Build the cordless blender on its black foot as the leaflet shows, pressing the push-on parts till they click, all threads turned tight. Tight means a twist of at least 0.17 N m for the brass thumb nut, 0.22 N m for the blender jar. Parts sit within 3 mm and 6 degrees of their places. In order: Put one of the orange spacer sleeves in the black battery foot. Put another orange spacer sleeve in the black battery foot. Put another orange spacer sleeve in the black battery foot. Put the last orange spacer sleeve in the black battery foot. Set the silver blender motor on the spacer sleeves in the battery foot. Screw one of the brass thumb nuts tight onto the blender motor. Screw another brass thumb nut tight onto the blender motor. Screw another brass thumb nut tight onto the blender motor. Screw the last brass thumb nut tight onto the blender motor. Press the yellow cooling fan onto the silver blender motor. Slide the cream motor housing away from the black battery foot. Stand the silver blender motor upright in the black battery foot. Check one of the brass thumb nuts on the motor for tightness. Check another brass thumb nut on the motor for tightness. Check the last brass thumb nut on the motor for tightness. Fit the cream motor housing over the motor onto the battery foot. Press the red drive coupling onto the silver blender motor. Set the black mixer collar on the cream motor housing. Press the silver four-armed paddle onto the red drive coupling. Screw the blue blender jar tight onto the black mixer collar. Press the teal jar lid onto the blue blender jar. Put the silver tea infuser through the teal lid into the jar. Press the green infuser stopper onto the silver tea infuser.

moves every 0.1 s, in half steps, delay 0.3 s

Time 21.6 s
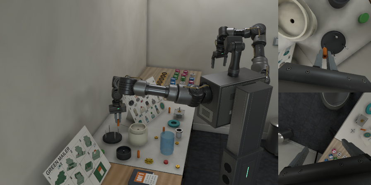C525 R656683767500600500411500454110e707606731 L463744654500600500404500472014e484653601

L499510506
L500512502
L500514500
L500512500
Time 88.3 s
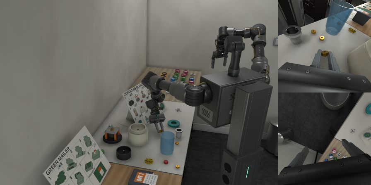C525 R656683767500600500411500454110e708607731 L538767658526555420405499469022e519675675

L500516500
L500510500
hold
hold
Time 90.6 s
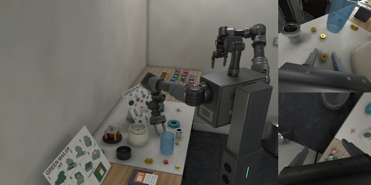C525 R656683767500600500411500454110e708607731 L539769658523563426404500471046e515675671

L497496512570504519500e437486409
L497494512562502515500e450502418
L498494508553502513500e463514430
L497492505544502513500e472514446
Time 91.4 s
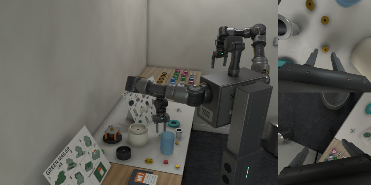C525 R656683767500600500411500454110e708607731 L538768661502600494403500474043e491668640

hold
hold
hold
L500520500
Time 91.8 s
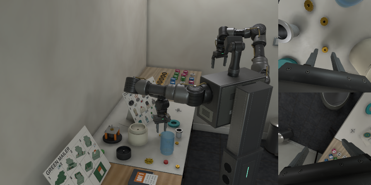C525 R656683767500600500411500454110e708607731 L538766659500600501403500475043e490668637

L498536500
L499544498
L498536500
L500522500
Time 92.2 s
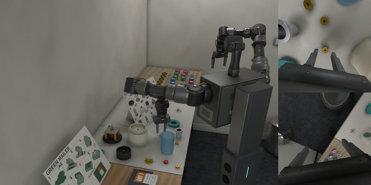C525 R656683767500600500411500454110e708607731 L538768660500600500403500475043e490669637

hold
hold
L500500500500500502460
L500500500500500502460
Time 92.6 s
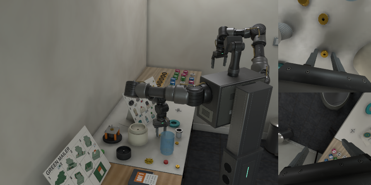C525 R656683767500600500411500454110e708607731 L538775659500600500403500475043e490675637

L500500500500500500461
hold
hold
hold
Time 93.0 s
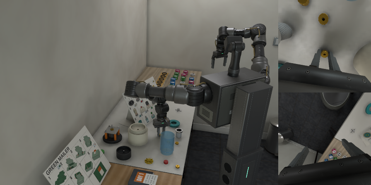C525 R656683767500600500411500454110e708607731 L538775660499600500403499475022e490675637

L495472503500498500500
L484444508500496500500
L457428525500490500500
L430430537500484500500e485434457
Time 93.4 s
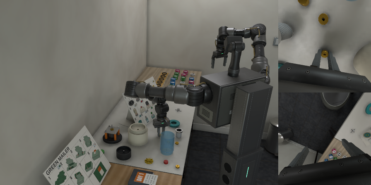C525 R656683767500600500411500454110e708607731 L538774660500600500403500475022e490674637

L406436550500482500500
L392440555500482500500
L385446553500480500500
L380448545500480502500
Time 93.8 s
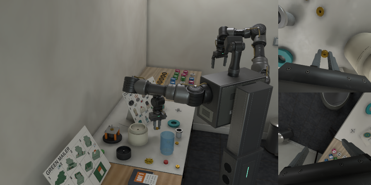C525 R656683767500600500411500454110e708607731 L529762665500600500405500468022e488665632

L377452526500480502500
L374458503500480502500e493480459
L373468472500480500500e491482442
L376476450500480500500
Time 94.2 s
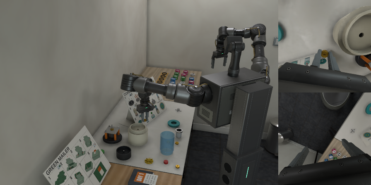C525 R656683767500600500411500454110e708607731 L507751674500600500410500456022e486658623

L382486435500480502500
L389492430500482502500
L405504434500484502500
L421512444500488502500
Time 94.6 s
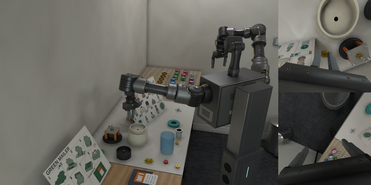C525 R656683767500600500411500454110e708607731 L483745668501600500417501444022e484654613

L449524465500492502500
L474530481
L493526496
L500514500
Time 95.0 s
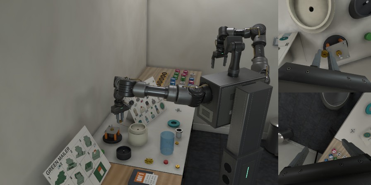C525 R656683767500600500411500454110e708607731 L465746656500600500423500437022e483657603

hold
L502502500
hold
L500500500
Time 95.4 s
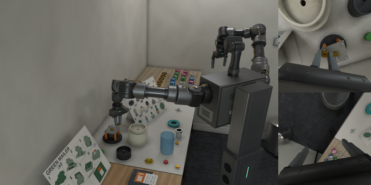C525 R656683767500600500411500454110e708607731 L463750655500600500423500436022e483659602

hold
hold
L500502500
L500506500e501496506
L500512500
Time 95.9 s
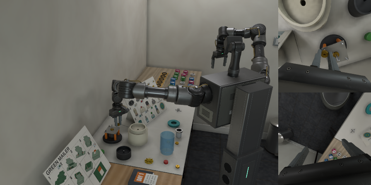C525 R656683767500600500411500454110e708607731 L463751655500600500423500436022e483659602

L500512500
L500514500
L500512500
L500512500
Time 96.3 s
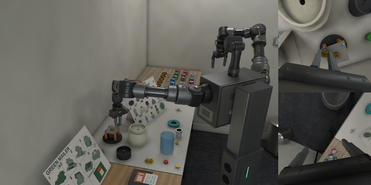C525 R656683767500600500411500454110e708607731 L463752655500600500423500436022e483659603

L500512500
L500512500
L502512500
hold
